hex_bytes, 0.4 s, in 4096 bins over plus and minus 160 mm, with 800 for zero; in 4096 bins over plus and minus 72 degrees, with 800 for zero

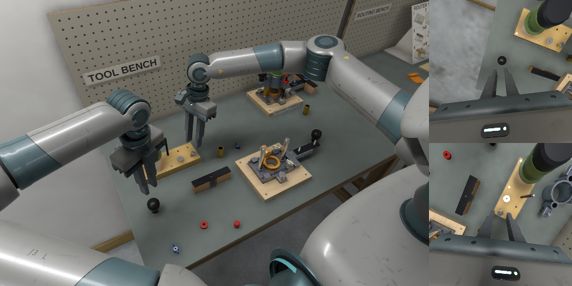R -69 668 666, -11 98 -14, -74 1 67, 34. L -175 614 441, -1 100 0, 56 1 83, 20. Base. Camera 761, 0 71 70, 100 0 0

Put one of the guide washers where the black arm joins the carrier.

7C780883780B9667D4BC37FE8047FF800800800D84800800800
